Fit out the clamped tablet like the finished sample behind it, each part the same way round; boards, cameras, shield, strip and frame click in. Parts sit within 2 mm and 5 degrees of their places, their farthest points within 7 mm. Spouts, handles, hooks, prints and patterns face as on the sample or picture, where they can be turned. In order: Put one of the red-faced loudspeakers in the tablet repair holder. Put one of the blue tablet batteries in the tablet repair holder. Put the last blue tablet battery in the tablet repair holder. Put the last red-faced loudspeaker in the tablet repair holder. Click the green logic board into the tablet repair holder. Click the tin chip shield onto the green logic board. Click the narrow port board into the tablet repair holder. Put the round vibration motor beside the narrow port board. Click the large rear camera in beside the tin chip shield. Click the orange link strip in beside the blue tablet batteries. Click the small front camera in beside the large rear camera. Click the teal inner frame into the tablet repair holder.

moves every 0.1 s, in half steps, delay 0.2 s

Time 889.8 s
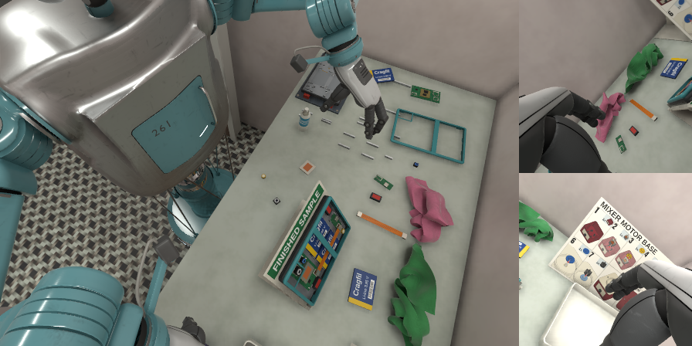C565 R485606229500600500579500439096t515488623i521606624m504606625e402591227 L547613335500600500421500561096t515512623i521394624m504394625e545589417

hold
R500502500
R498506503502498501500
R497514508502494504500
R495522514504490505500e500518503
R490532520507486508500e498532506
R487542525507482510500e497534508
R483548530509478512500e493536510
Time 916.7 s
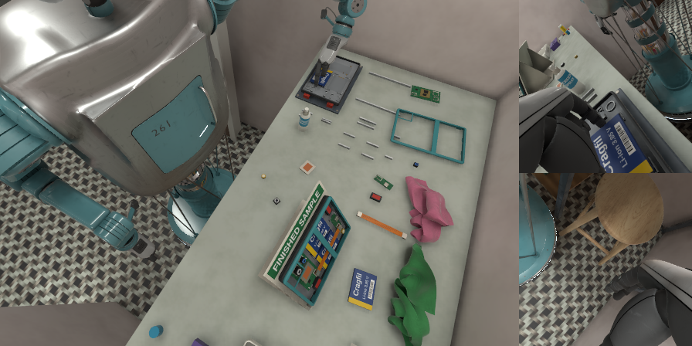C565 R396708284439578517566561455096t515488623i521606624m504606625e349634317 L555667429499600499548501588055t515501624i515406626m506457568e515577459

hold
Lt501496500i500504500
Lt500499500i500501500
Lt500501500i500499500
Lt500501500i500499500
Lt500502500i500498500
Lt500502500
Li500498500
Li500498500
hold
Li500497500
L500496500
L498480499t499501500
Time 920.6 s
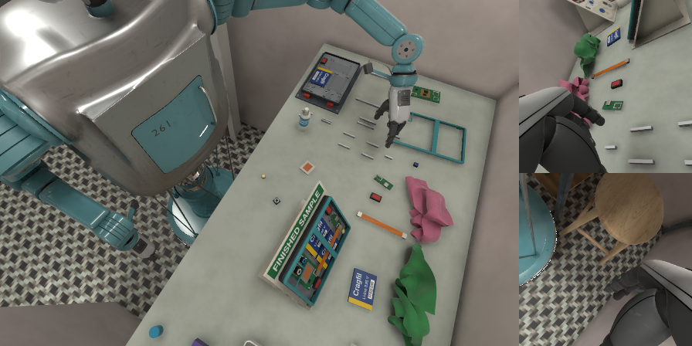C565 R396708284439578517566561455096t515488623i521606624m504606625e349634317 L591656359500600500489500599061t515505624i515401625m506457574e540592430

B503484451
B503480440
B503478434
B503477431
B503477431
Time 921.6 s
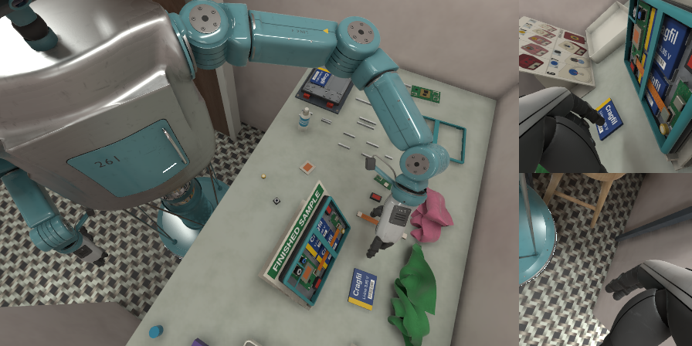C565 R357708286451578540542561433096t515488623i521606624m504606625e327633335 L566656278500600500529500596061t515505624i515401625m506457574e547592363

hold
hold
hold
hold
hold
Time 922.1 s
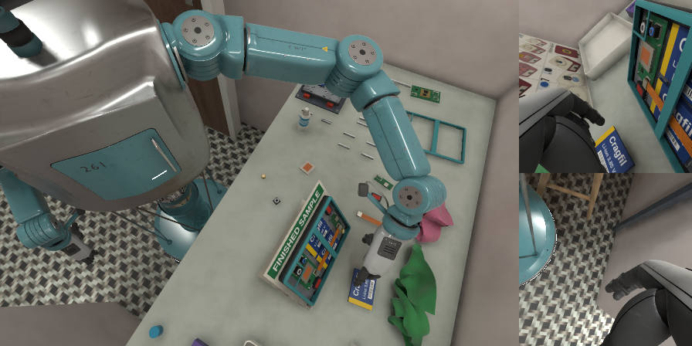C565 R351708288454578543538561430096t515488623i521606624m504606625e324634339 L559656266500600500536500593061t515505624i515401625m506457574e546592352

L509504482
L517510463
L523514445
L527514437
L522512447
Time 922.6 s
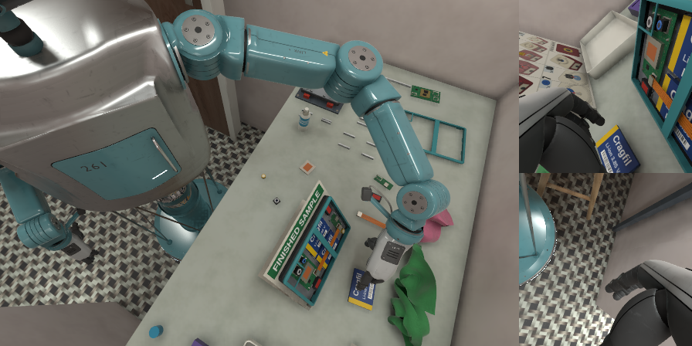C565 R351708288454578543538561430096t515488623i521606624m504606625e324634339 L560657262500600500536500593061t515505624i515401625m506457574e545593347

L516510462
L509506482
L502502494
L500500500
hold
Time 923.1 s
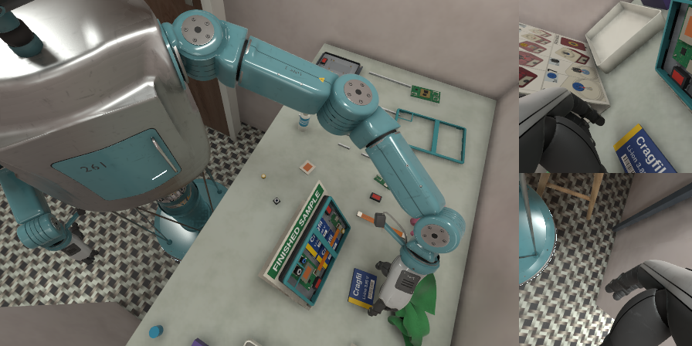C565 R351708288454578543538561430096t515488623i521606624m504606625e324634339 L565660251499600500536500593061t515505624i515401625m506457574e542597331

hold
hold
L502500501
hold
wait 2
L496516499
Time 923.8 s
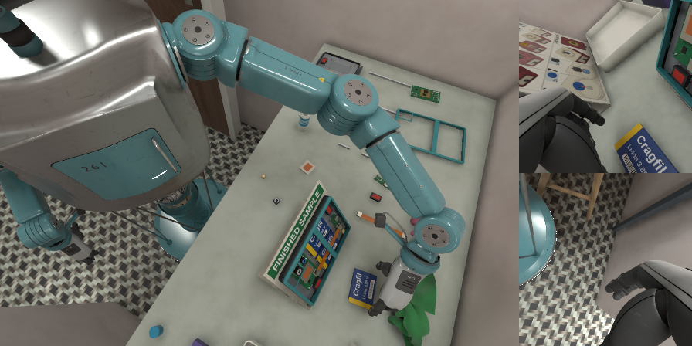C565 R351708288454578543538561430096t515488623i521606624m504606625e324634339 L566660251500600500536500593061t515505624i515401625m506457574e542597331

L492534501
L489546502
L490546503
L493542502
L497534500
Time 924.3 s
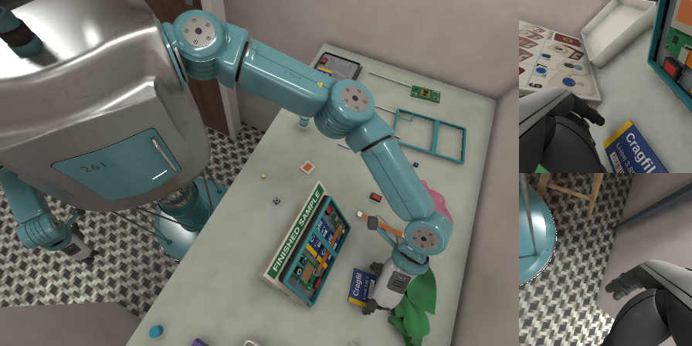C565 R351708288454578543538561430096t515488623i521606624m504606625e324634339 L564668251500600500536500593061t515505624i515401625m506457574e541600331

L498520499
hold
hold
hold
hold
Lt500496500i500503500
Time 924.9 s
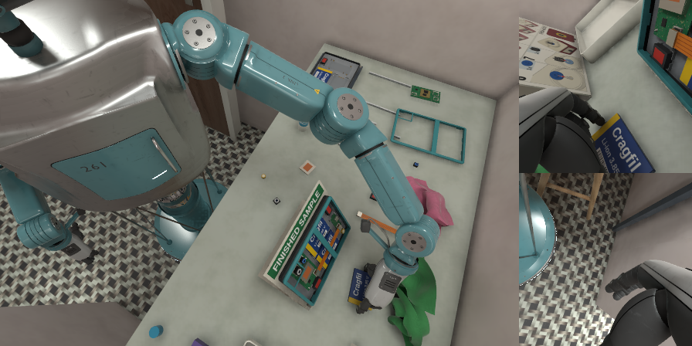C565 R351708288454578543538561430096t515488623i521606624m504606625e324634339 L563673251500600500536500593058t515503624i515403626m506457574e539604330

L500498500t500494500i500505500
Lt500494500
Lt500494500i500504500
Lt500496501i500503501
Lt500495501i500505501m500500497
Lt500494501i500507501
Lm500500497
Li500505500m500500497
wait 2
L500478500m500499498
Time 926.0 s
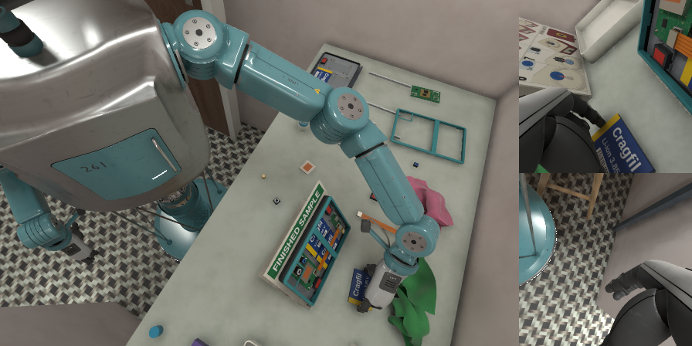C565 R351708288454578543538561430096t515488623i521606624m504606625e324634339 L563673251500600500536500593054t515500625i515405625m506457570e539604330

L500452503500498500500e517468520
L507428518500490500500
L512422534500480500500
L516442552500472500500
L518470563500464500500
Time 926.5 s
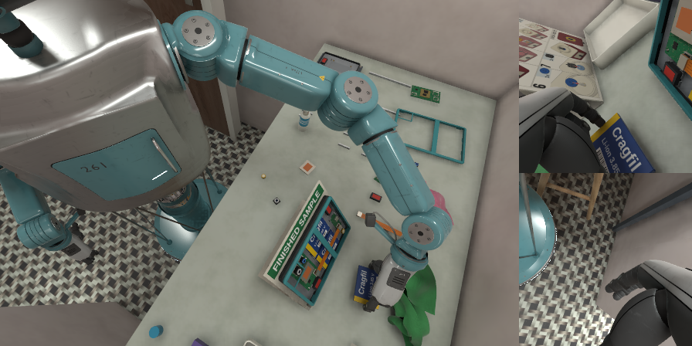C565 R351708288454578543538561430096t515488623i521606624m504606625e324634339 L564662253500600500531500595054t515500625i515405625m506456568e542598335

L520490567499462502500
L520498567499460502500
L520502567500460503500
L520500567502460501500
L522500568500462500500
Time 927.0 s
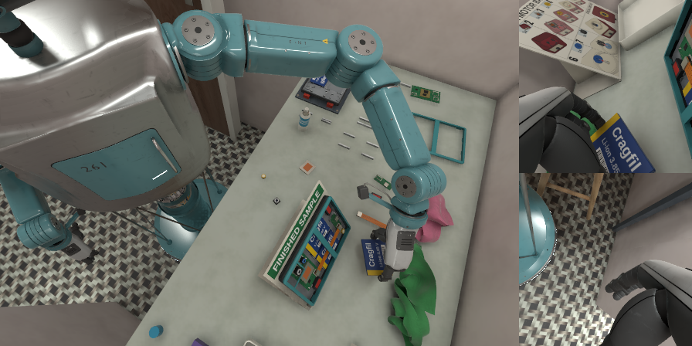C565 R351708288454578543538561430096t515488623i521606624m504606625e324634339 L569656270500600500498500600054t515500625i515405625m506456568e546590357

L522500568500462500500
L522500568500460500500
L520500567500460500500
L520498567499460502500
L520500567500460503500
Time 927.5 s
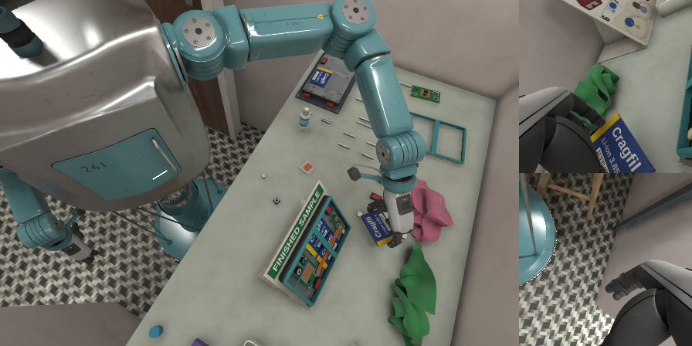C565 R351708288454578543538561430096t515488623i521606624m504606625e324634339 L575656288501600500463500593054t515500625i515405625m506456568e544584374

L522500568502460501500
L520500567500460500500
L520500567500460500500
L520500567500460500500
L520500567500460500500e481490536
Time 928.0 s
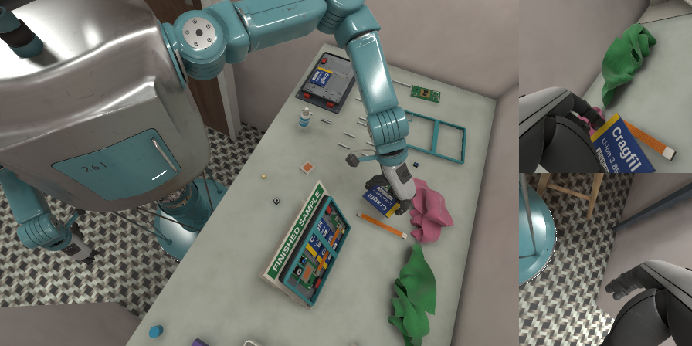C565 R351708288454578543538561430096t515488623i521606624m504606625e324634339 L580656306500600500432500573054t515500625i515405625m506456568e539579385

L518500570500460500500
L514500572500460500500
L507500575502460501500
L499500579502460501500
L492500584500462500500
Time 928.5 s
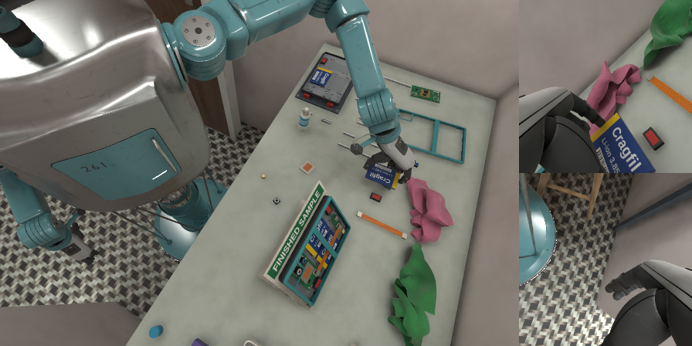C565 R351708288454578543538561430096t515488623i521606624m504606625e324634339 L584656325500600500410500544054t515500625i515405625m506456568e534575394

L488500586500462500500
L487500588500460500500
L484500588500460500500e463492540
L484500588500460500500
L484500588502460501500
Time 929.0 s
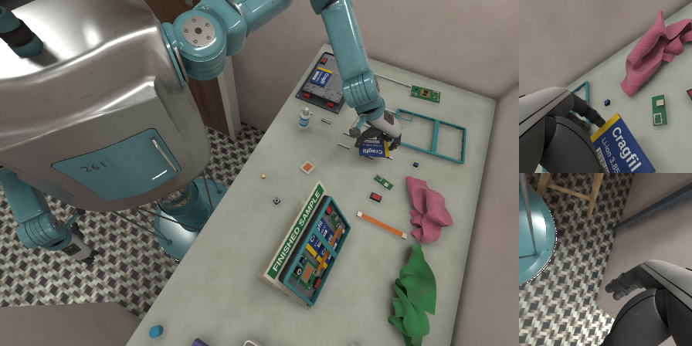C565 R351708288454578543538561430096t515488623i521606624m504606625e324634339 L582656348500600500400500509054t515500625i515405625m506456568e526571404

L484500588502462501500
L486500586502462501500
L486500586500460500500
L484500588501460498500
L484500588501460498500e463496523
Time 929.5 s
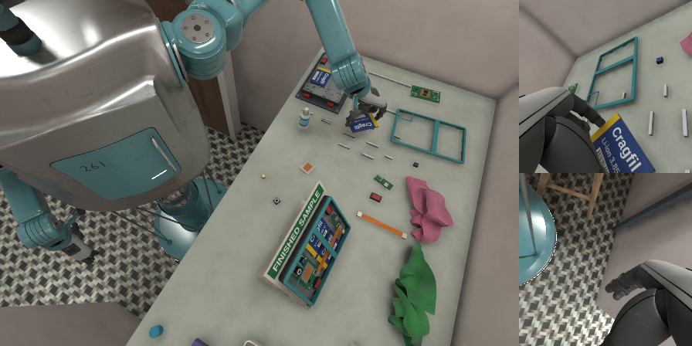C565 R351708288454578543538561430096t515488623i521606624m504606625e324633339 L577657371500600500404500473054t515500625i515405625m506456568e517568412

L486498586500460500500e466498519
L486498586502462501500e470496517
L486500589502462501500
L484500588500460500500
L484500588500460500500
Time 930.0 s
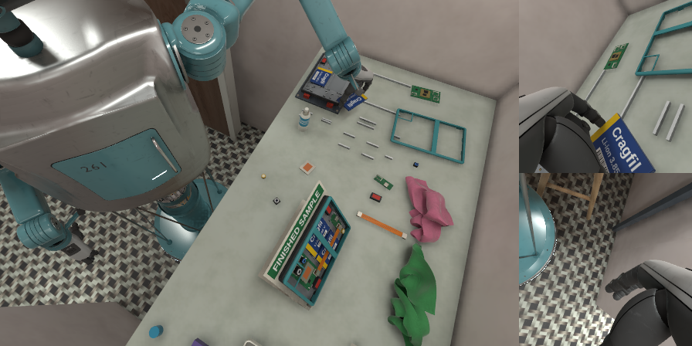C565 R351708288454578543538561430096t515488623i521606624m504606625e324634339 L573656395500600500420501440054t515500625i515405625m506456568e508566418

L486500586500462500500
L486508579500464500500
L489516569502468501500
L495526544502480501500
L497532520500492500500
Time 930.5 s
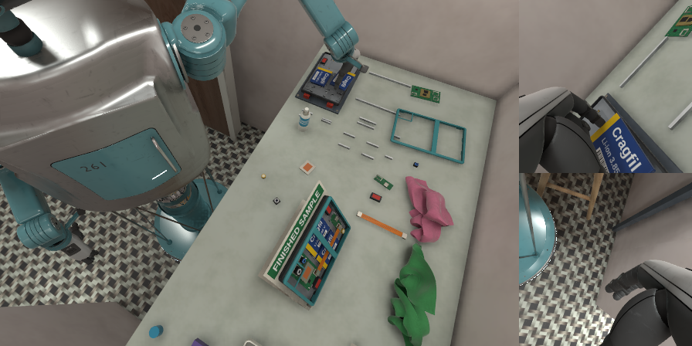C565 R351708288454578543538561430096t515488623i521606624m504606625e324633339 L569658417500600500446500416054t515500625i515405625m506456568e502566421

L498522506501498498500
hold
hold
hold
hold
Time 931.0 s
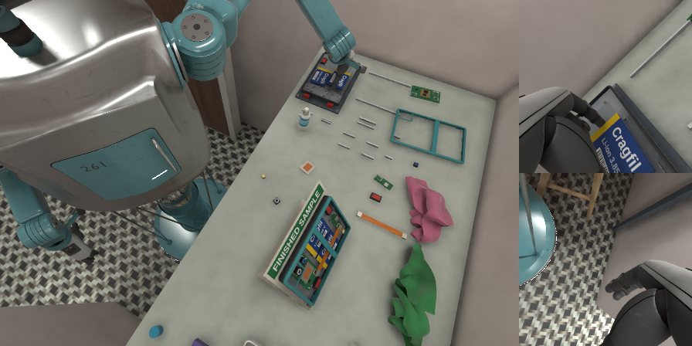C565 R351708288454578543538561430096t515488623i521606624m504606625e324633339 L568663422501600501451501413054t515500625i515405625m506456568e503569420

L501504498497500500500
L504508498496500502500
L504510498
L501512498
L498512499
L500510500
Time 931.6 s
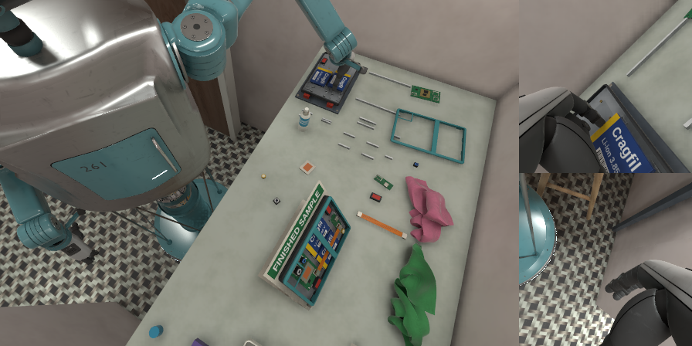C565 R351708288454578543538561430096t515488623i521606624m504606625e324633339 L569664421500600499451499413054t515500625i515405625m506456568e504569420

L500508500
L500508500
hold
hold
L499500502
